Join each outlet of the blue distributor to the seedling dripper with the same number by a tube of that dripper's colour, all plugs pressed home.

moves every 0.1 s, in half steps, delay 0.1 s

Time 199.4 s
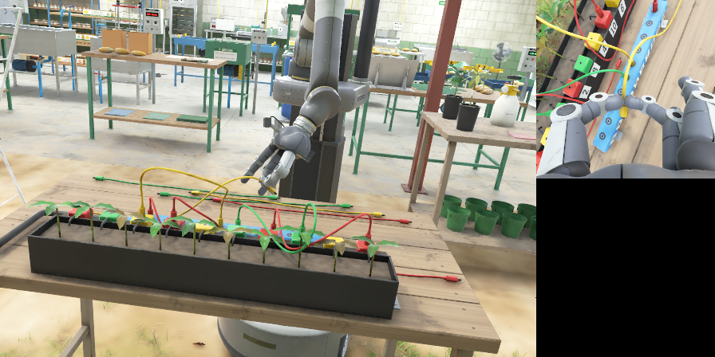C520 R506611527444574462475529593000t500485658i530595677m500508660r470595676e546469589

R489506480503508539500
R491508482503508539500
R493512485504506537500
R494514485506504538500
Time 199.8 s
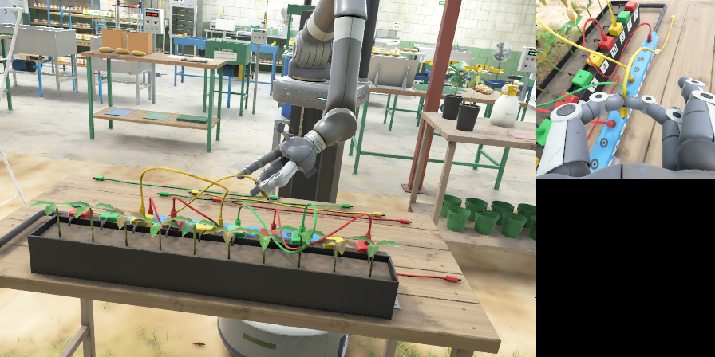C520 R503612524423556468474518595000t500485658i530595677m500508660r470595676e558483581

R494516487505502539500
R494518487505502539500
R496526487504502537500
R496534487504500533500
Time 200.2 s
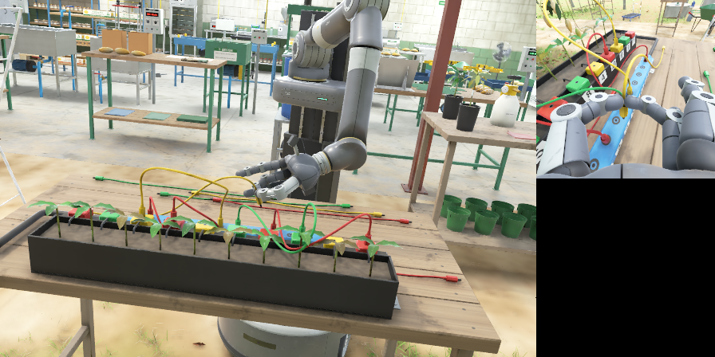C520 R501615521410533472472506596000t500485658i530595677m500508660r470595676e569502575

R496542489504500523500
R497544491t500506497i500499500m500490495r500499501e504564487
R499528496500498502500t500505498m500492496e495534491
R498512500t500506497m500490495
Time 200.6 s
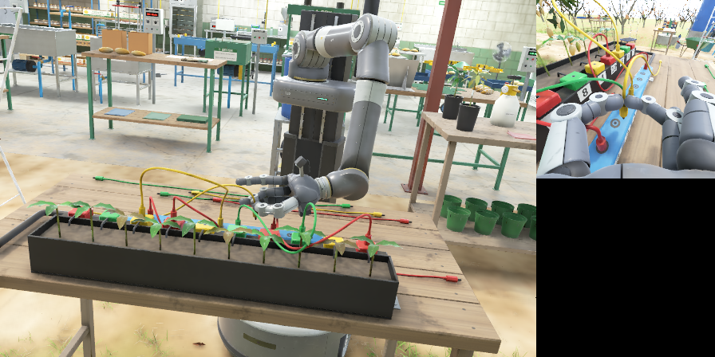C520 R501623519406521473473500596000t500484658i530594677m500508660r470595676e572516572

R499504504500500500500t500507496m500489493
Rt500508496i500501500m500487493
R500502502t500509495m500486492r500501500
hold
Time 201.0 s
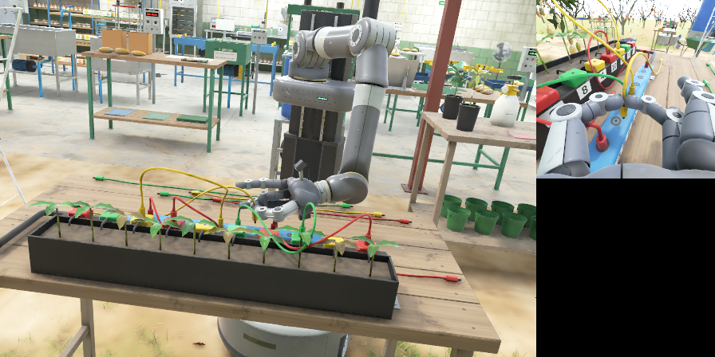C520 R501624519406521473473500596000t500484658i530594677m500508660r470594677e572517572

hold
R503504492
R509506481
R507506481
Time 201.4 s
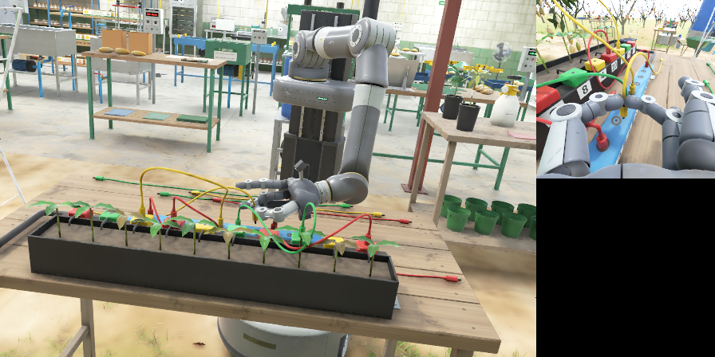C520 R501624518406521473473500596000t500484658i530595677m500507660r470595677e572518572

R504506489m500487493r500500499
R499508496t500506497i500499500m500491495
R496508497t500505498m500493497r500499500
R494508497m500492495
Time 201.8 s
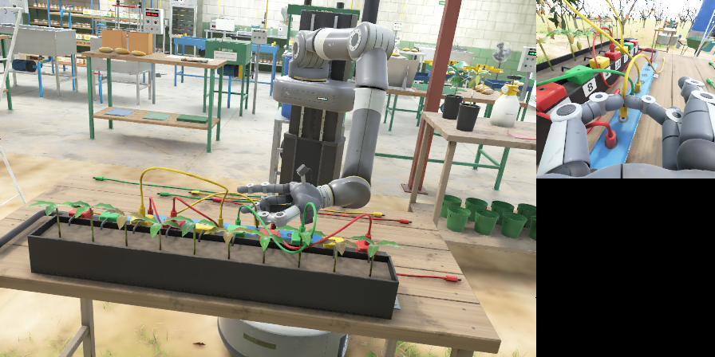C520 R502626516406521473472500596000t500484658i530594677m500508660r470594676e572520572

R494510499t500507496m500490494
R494510499t500508496i500501500m500489493
R498510500t500509495m500488492r500501500
R504510503m500486492
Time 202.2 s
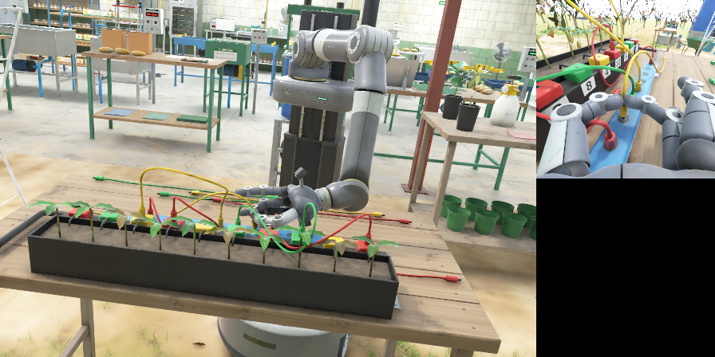C520 R501628515406521473472500596000t500485658i530594677m500508661r470594677e571522571

R507510505t500509495m500486491
R511512506
R511514508t500508496i500500499m500488493
R511512508t500506497i500504498m500492495r500503498
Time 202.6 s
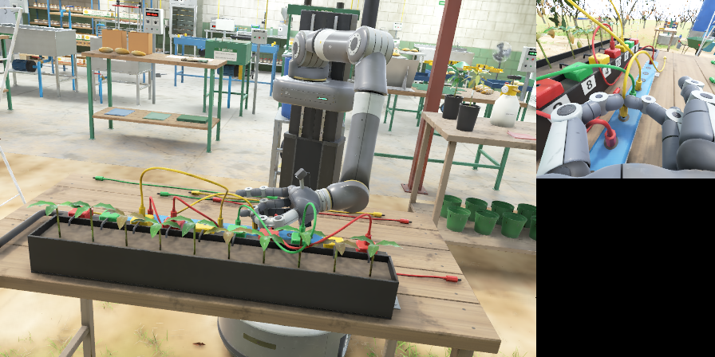C520 R502628515406521473472501596000t500484659i530595677m500508660r470595676e572523571

Ri500507496m500491495r500506497
R505512505t500507496i500507497m500490494r500507496
hold
Rt500508495m500489493r500502499
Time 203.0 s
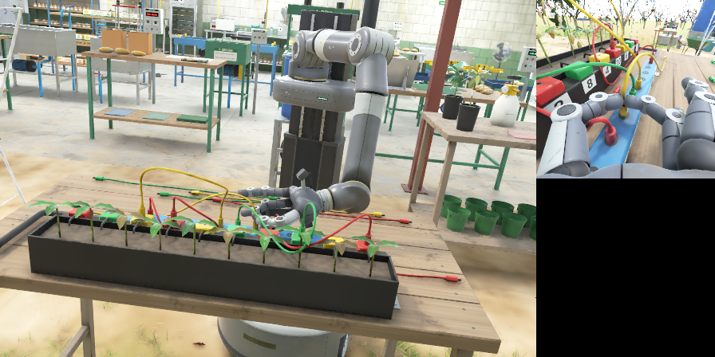C520 R502628515406520473472501596000t500484659i530601673m500508661r470601673e572523571

hold
R505512507t500509494i500498501m500487492r500498501
R507522507t500510494i500497501r500496502
R511532508i500496502m500486491r500495502
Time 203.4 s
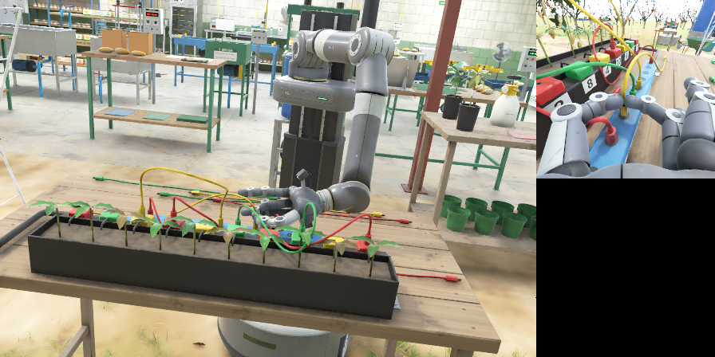C520 R502628515406520473472501596000t500484659i530601673m500507661r470601673e572523571

R512538510i500496502r500496502
R513538508
R513542508i500497501r500497501
R513546508
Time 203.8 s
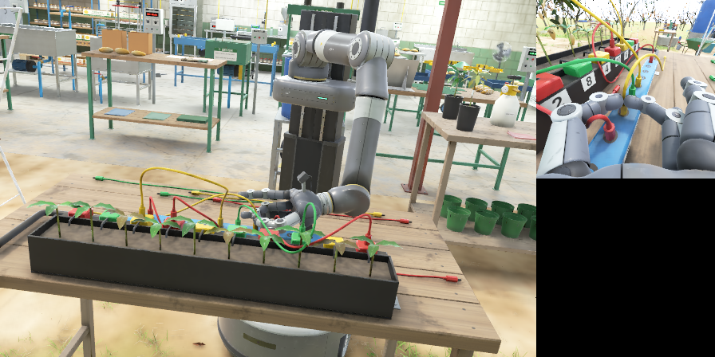C520 R502630516406519472472501596000t500484659i530597675m500507660r470597675e573526571

R509546508
R507544507
R505532505
R504518503
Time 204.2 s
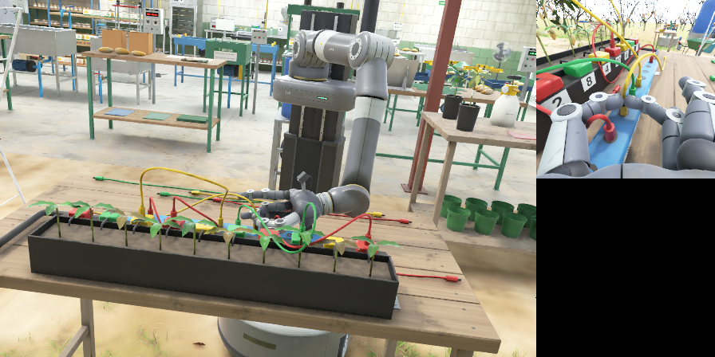C520 R502630516406519472472501596000t500484659i530595676m500508660r470594676e573525571

R502510502
R500504500
R500502500
hold
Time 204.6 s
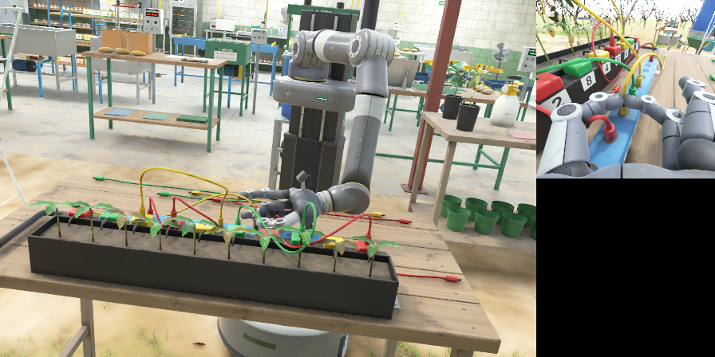C520 R502630516406521473472500596000t500484659i530595676m500507660r470594676e573524572

hold
Rt500509495i500502499m500488493r500503499
R502502500t500502497i500513493m500499497r500512494
Rt500493500i500525485m500511500r500522488
R502498500t500491500i500521487m500515500r500521487
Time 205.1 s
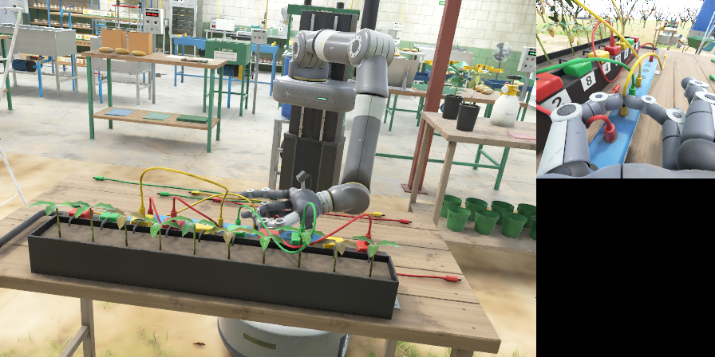C520 R502630516406521473472500596003t500483658i530608669m500510659r470606670e573524572

R504476503t500490501i500515489m500515501r500516489
R506454503t500492499i500509493m500508500r500511491
R508440514m500502500
R507436528500498498500t500499499e500428514
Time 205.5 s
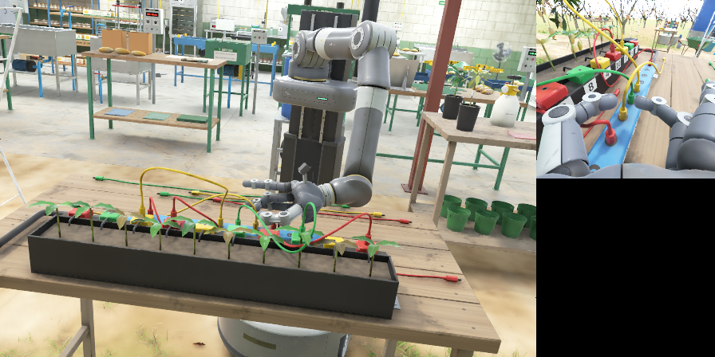C520 R503621517406521473472500596027t500473658i530624658m500523660r470623658e574515573

R499434551503496492500t500501500
R487438567507496485500t500502500
R454454555510494477500
R421476533513490472500
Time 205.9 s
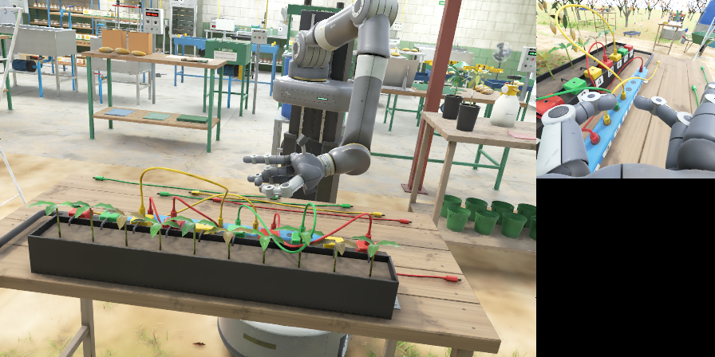C520 R500609529411533469467499595025t500475657i530625657m500523660r470625657e568492579

R400492515515488470500
R393498510515488472500
R393498508517488472500e380444526
R391498508517486472500
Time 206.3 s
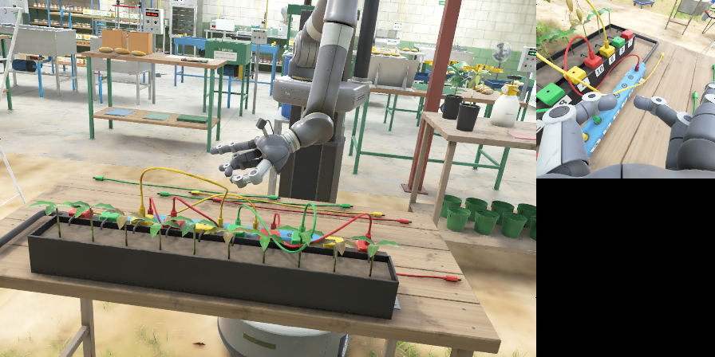C520 R478608531423554467459496591024t500475657i530625657m500523660r470625657e544477583

R390498505515484474500
R391498508516482476500
R393498506516482478500
R391498506516482478500
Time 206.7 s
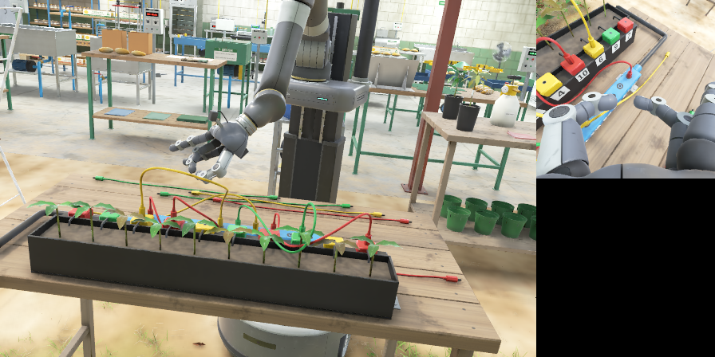C520 R455609533438570466447494584024t500475657i530625657m500523660r470625657e522470591

R390498505516480480500
R392498504515476482500
R391498506515476486500
R391498506514474488500
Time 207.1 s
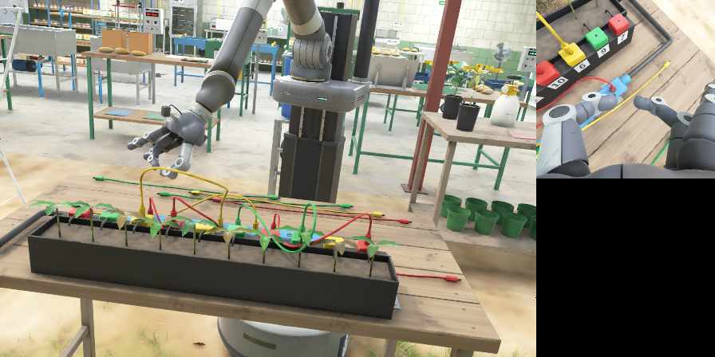C520 R431609534453581466433492574024t500475657i530625657m500523660r470625657e506472597

R394498504514472488500
R393498506514472490500
R391500506514472492500
R396502505513470494500
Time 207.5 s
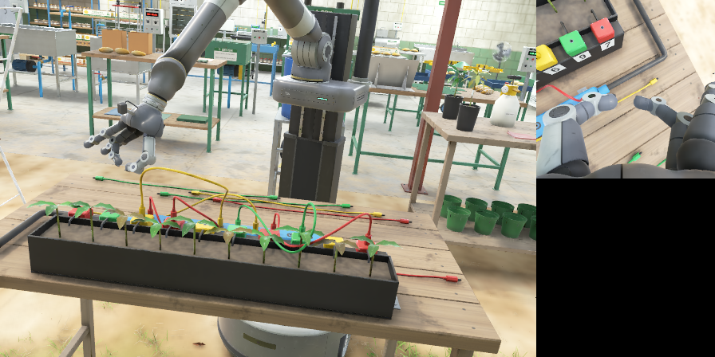C520 R408608535466588467418489556024t500475657i530625657m500523660r470625657e490480600

R406514504513468496500
R420530505511468498500
R440558504510468500500
R461580501508472499500
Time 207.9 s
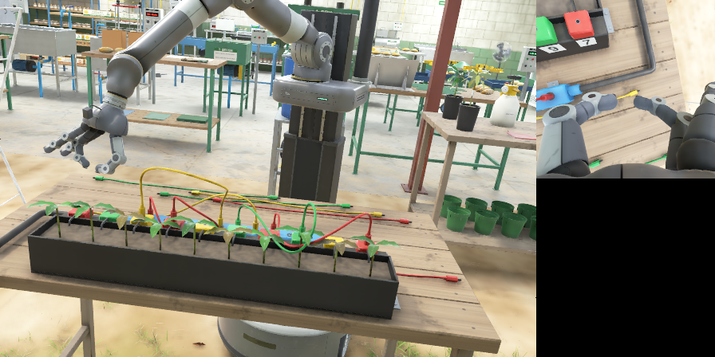C520 R390615537476592469407487533024t500475657i530625657m500523660r470625657e475496603

R482594499506480499500
R496594497502488500500
R504578499
R502560500
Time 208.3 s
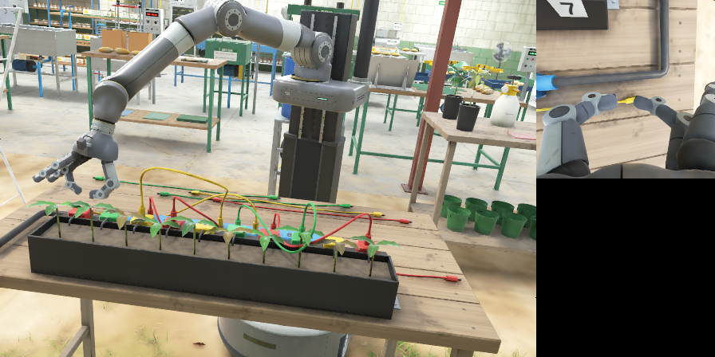C520 R388635537481593470403487522024t500475657i530625657m500523660r470625657e468513603

R502544498
R502536498
R500532498
R501530504
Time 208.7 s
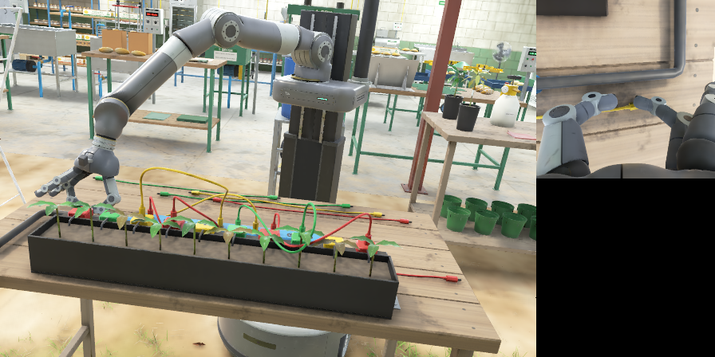C520 R388643536480593470404487523024t500475657i530625657m500523660r470625657e467520602

R508518526
R512504549
R515502565t500500501
R516502570502500500500
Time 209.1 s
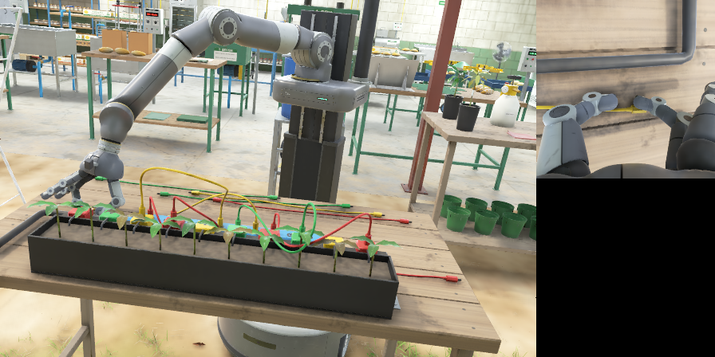C520 R390646545480593469404486523024t500475657i530625657m500523660r470625657e465515607

R516502564506500499500
R515502557511500496500t500499501
R511504542517502493500
R507502528523502494500
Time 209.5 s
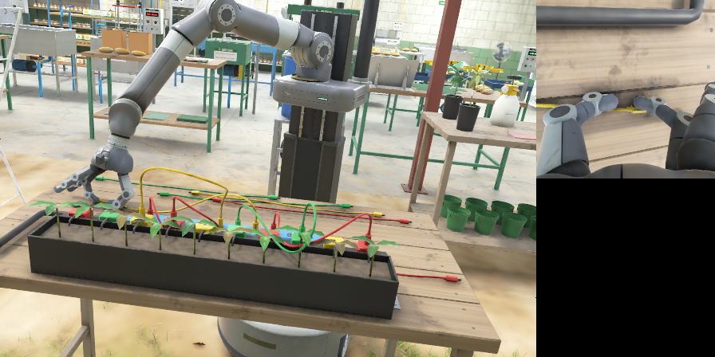C520 R393646558482595476403487523024t500476657i530625657m500523660r470625657e465509608

R507502519525500494500
R505502519527498495500t500499501
R505500521525494494500t500499501
R505500519523490494500t500499502
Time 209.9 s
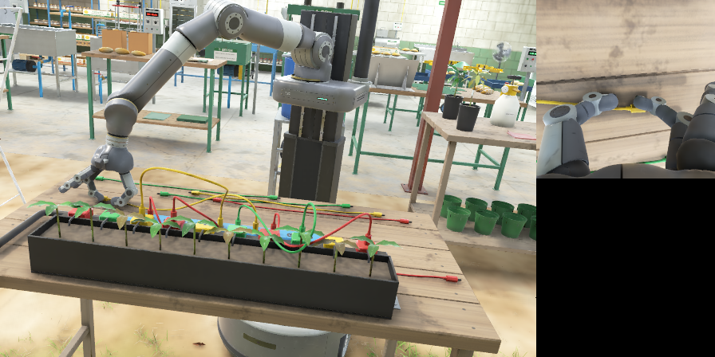C520 R394646563486599494403488519024t500476658i530625657m500523660r470625657e471513600

R503498519523486496500
R504494515521484497500t500499501
R503488509518478499500
R502482502516470499500t500500499
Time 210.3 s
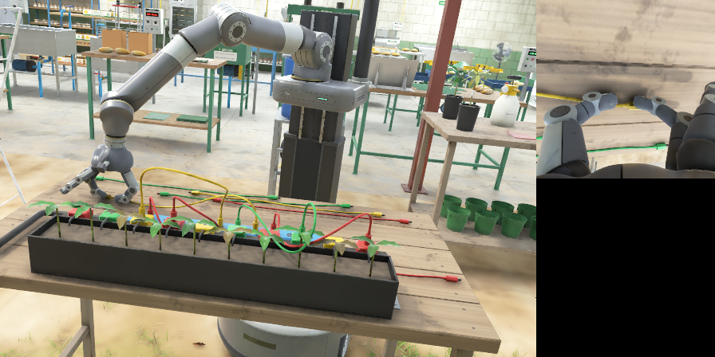C520 R395645566489599507401488504025t500475659i530625657m500523660r470625657e473516596

R502480502516466499500
R500480500512466500500
R500482498510464502500
R500484498508464501500
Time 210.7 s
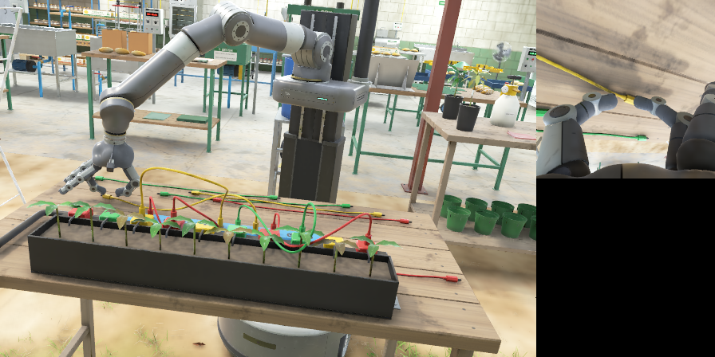C520 R395640567486598514403489476024t500475658i530625657m500523660r470625657e475514595

R500484498506464501500
R500486502506464501500
R500486502504464501500
R500486500502464500500
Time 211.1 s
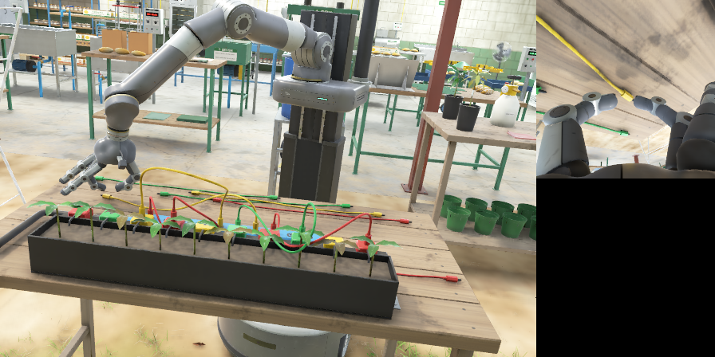C520 R395637566481597513414490450024t500475658i530625657m500523660r470625657e476509596

R500488500502464500500
R500490498502464500500
R498492500502464500500
R498492502502464500500
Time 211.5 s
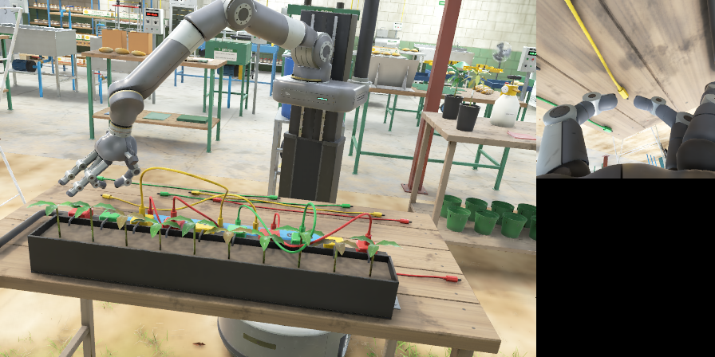C520 R395635566478597508431490428024t500475658i530625657m500523660r470625657e475504599

R498494502502462500500
R498496500500462500500
R496496499500464500500
R496498499500464500500
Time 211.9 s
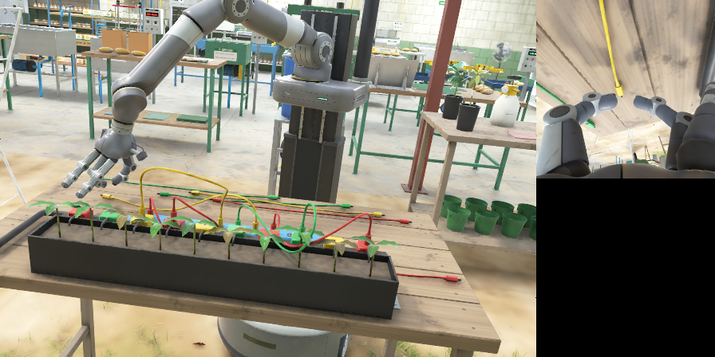C520 R394634566476597503455491411024t500475658i530625657m500523660r470625657e473500603

R494500499500464500500
R492502501500466500500
R486506500500474500500
R482510501500484500500
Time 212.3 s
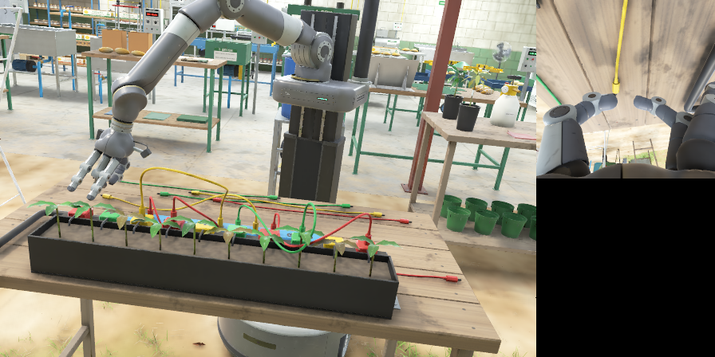C520 R392634566476597497478491403024t500475658i530625657m500523660r470625657e469500608

R488510500500492500500
R496504499
hold
hold
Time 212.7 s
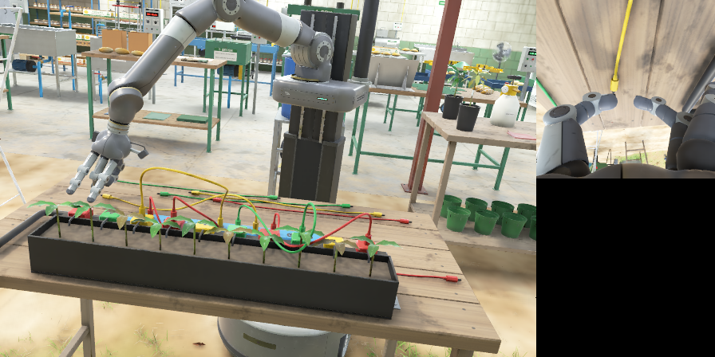C520 R390636566476597496482491402024t500475658i530625657m500523660r470625657e467501609

hold
R511518506500510500500
R522534512500518500500
R523538510500516500500
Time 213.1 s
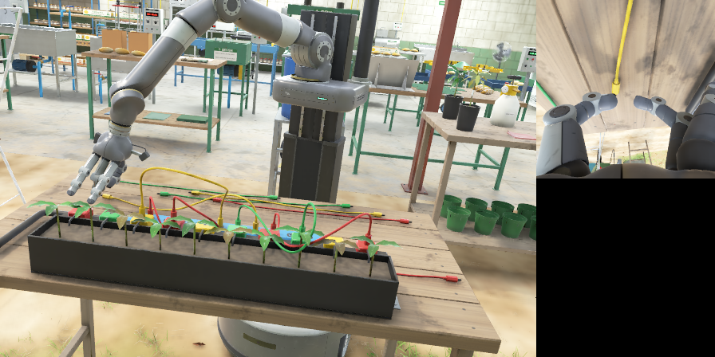C520 R393640567476597498475491403024t500475658i530625657m500523660r470625657e468503607

R513532508500510500500
R507530505500506500500
R504526503
R502516500
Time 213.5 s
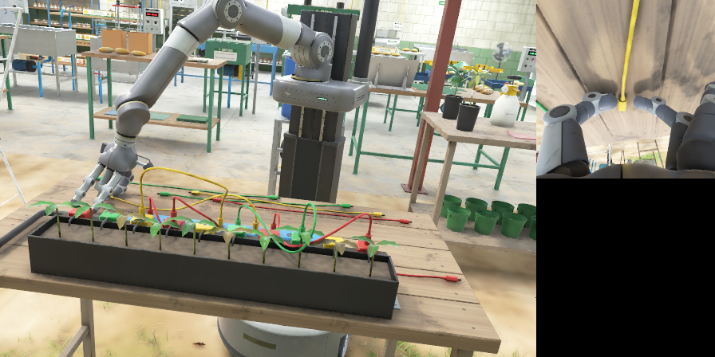C520 R395646568476597499470492405024t500475658i530625657m500523660r470625657e468507605

hold
R500506500t500500501
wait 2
Rt500504501m500495500
R500506498
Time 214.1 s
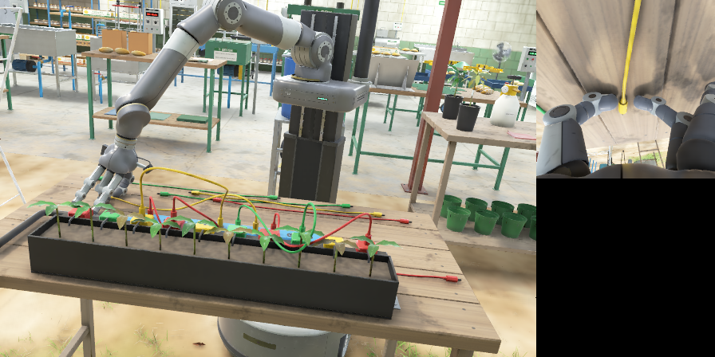C520 R395646568476597499470492405022t500476657i530625657m500522660r470625657e468507605

Rm500495500
Rt500503501m500495500
Rm500495500
Rt500502501m500495500
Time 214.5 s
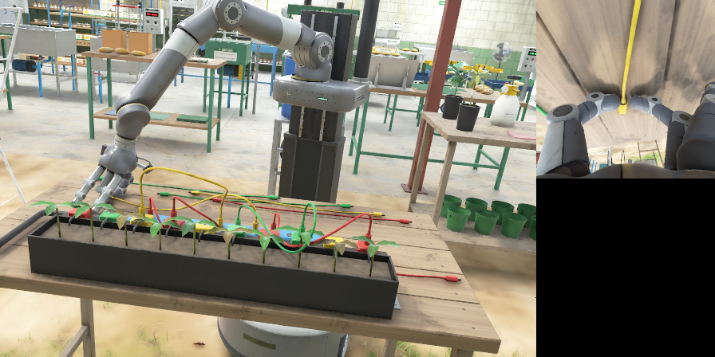C520 R395646568476597499470492405012t500480657i530625657m500515660r470625657e468507605

Rt500503501m500495500
Rt500503501m500495500
Rt500504501m500495500
Rt500500499m500498499
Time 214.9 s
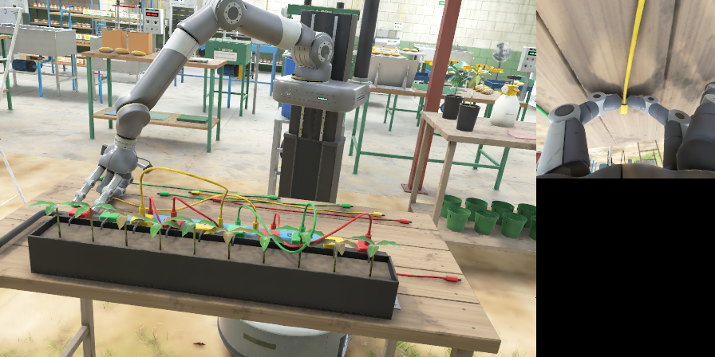C520 R395646568476597499470492405005t500483658i530625657m500511661r470625657e468507605

Rt500503498i500496503m500494495r500495504
Rt500507497i500493506m500488493r500493506
Rt500508497i500493506m500487493r500493506
R500500500i500492506r500492506
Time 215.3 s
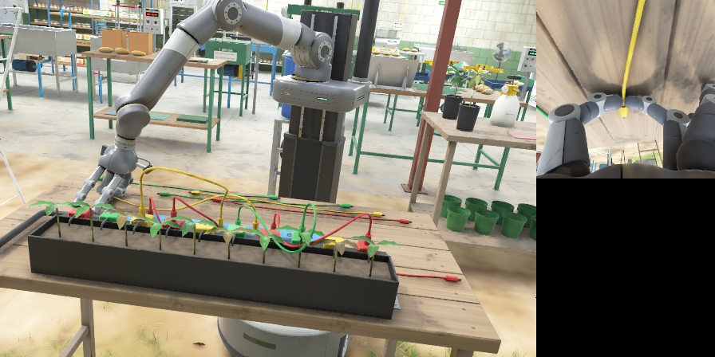C520 R395646568476597499470492405000t500484657i530619662m500508658r470619662e468507605

R500486500t500508497i500492506r500492506
R500460500t500507497i500492506m500490495r500492506
R500432500498504500500t500504498i500492505m500494497r500492505
R502412498498514500500t500504499i500492505r500492505
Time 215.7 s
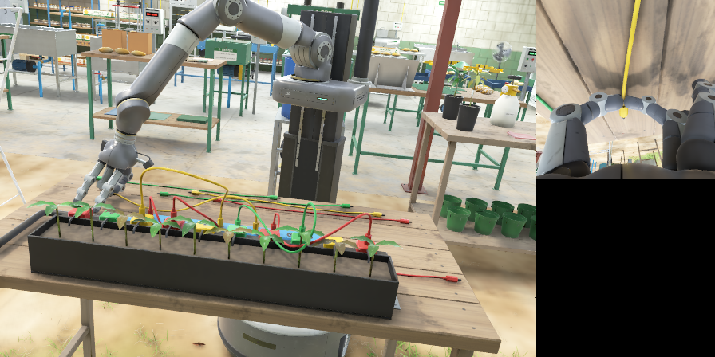C520 R395638568476597499469491405000t500484657i530610669m500508659r470610669e470500606

R502412498498524502500i500492505m500494497r500492505
R505426495496532501500t500505498i500492505m500492496r500492505
R507444493496536501500t500506497i500494503m500491495r500493503
R508458491498536502500t500507496i500497501m500489494r500496502
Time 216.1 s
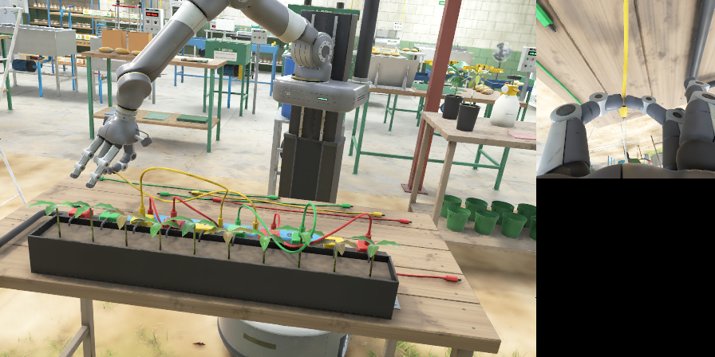C520 R396622567474597501449487415000t500484658i530600674m500508660r470600674e477490605

R510466490498536502500t500508496i500498500m500488493r500497501
R512468488496536501500i500497501m500487493r500496501
R512470488495536503500i500496502r500497501
R515472486495536503500t500508496r500498501
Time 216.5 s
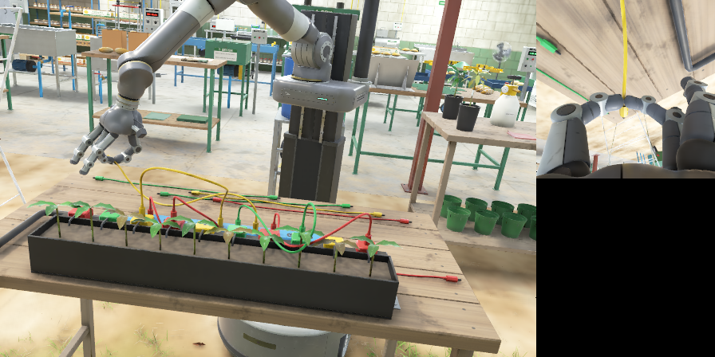C520 R398615565474596505428484433000t500485658i530597675m500508660r470595676e483487601

R517474483496536501500t500509495m500487492
R519476481496536501500
R522478479496536501500
R522478475495536503500
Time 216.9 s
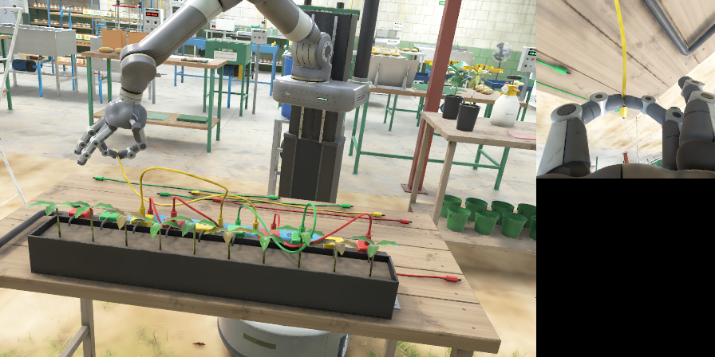C520 R402609561474596509412481456000t500485658i530595676m500508660r470595676e489486596

R525480474493536503500
R529484471494534501500
R534486467492534501500
R539490464490534500500
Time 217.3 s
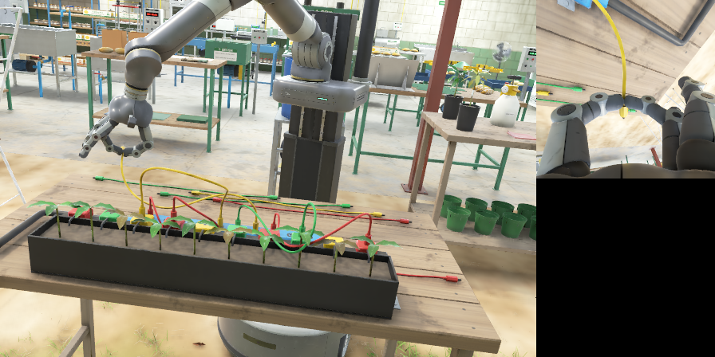C520 R408606555476596510404477483000t500485658i530595676m500508660r470594676e496485592

R543492461489534502500
R544492457487534502500
R549494452484532501500
R549492452481530503500
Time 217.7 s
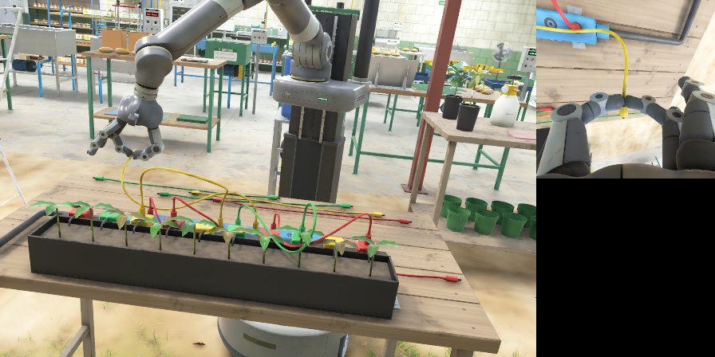C520 R418604545477597506403476510000t500485658i530595676m500508660r470594676e504484588

R551492450477528504500
R556494447475524504500
R556492447471520505500
R555492449468518507500
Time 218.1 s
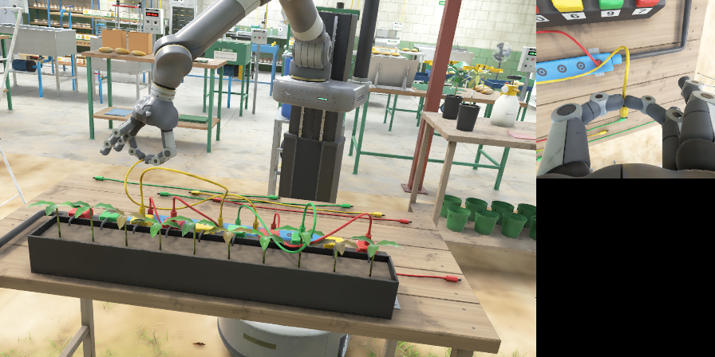C520 R430602533473596493408477533000t500485658i530595676m500508660r470594676e513479587

R553492450468514509500t500508496m500488493
R551494450466510510500m500487492
R549494452466508510500t500506497i500499500m500490495
R546492455466506510500t500505497m500492495
